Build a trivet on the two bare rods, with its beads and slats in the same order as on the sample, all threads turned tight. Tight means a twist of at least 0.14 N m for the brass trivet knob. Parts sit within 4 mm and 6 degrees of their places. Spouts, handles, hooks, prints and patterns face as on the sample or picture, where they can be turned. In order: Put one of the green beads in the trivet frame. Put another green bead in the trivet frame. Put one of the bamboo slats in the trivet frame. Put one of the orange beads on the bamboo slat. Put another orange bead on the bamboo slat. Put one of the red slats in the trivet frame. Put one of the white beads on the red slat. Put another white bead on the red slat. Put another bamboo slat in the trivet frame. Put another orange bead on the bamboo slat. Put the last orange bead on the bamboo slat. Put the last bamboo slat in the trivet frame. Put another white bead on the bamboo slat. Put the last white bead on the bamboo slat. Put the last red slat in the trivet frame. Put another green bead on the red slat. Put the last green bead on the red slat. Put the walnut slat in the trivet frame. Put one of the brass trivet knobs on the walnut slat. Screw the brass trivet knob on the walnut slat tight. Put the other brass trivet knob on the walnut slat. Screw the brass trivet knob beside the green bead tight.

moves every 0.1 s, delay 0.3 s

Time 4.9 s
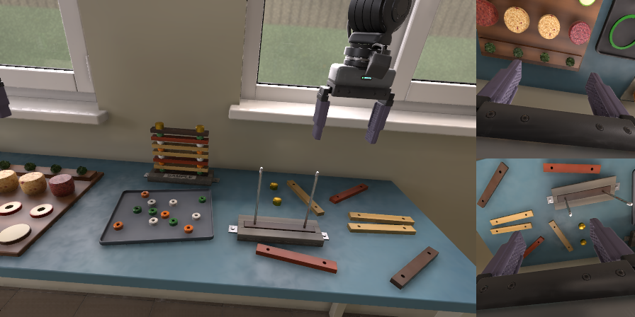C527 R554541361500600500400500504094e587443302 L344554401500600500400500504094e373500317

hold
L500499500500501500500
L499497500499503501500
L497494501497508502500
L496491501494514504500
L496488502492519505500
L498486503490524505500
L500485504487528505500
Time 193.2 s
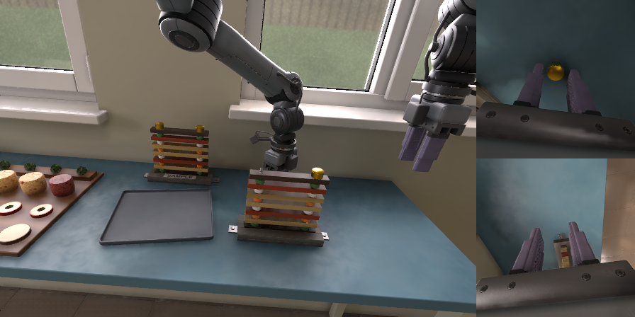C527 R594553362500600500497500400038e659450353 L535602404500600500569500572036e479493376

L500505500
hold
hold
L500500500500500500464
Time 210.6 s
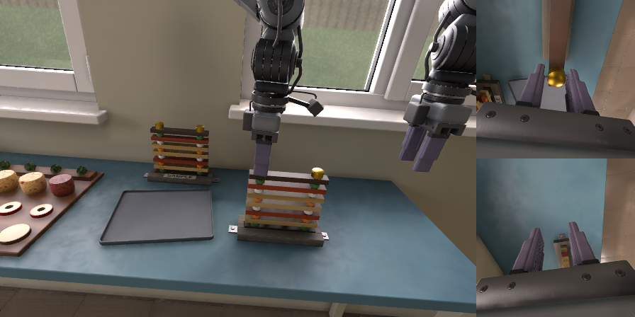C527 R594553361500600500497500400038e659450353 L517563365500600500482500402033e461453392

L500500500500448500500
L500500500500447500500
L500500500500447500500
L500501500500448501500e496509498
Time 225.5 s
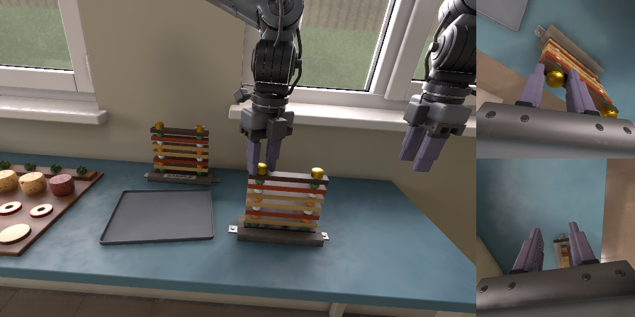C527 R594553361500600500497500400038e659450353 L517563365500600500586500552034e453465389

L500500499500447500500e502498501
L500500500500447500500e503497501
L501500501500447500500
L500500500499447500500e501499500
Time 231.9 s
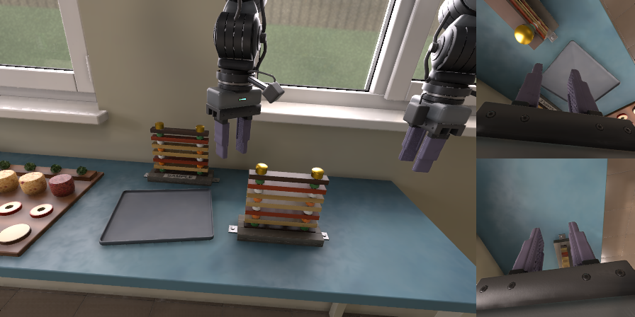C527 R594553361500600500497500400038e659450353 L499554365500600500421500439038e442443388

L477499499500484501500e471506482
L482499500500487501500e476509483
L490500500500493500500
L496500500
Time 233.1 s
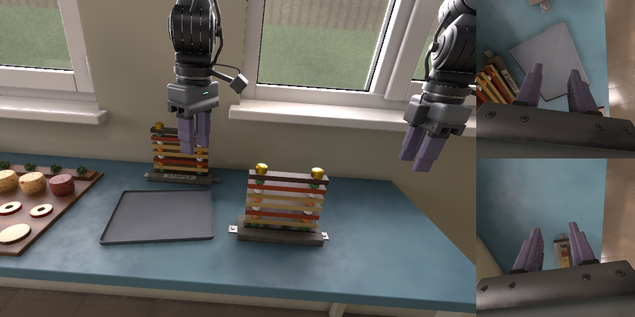C527 R594553361500600500497500400038e659450353 L481553366500600500450500413038e417449375

hold
hold
hold
hold
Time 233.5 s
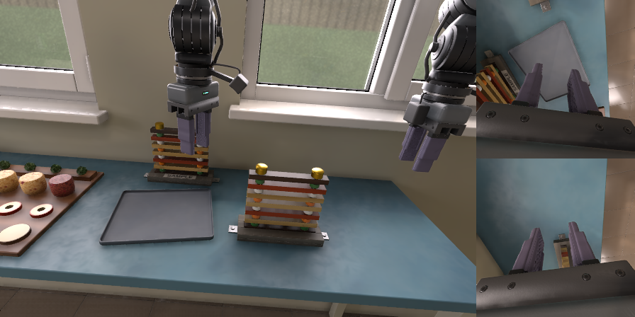C527 R594553361500600500497500400038e659450353 L481553366500600500450500413038e417449375

done
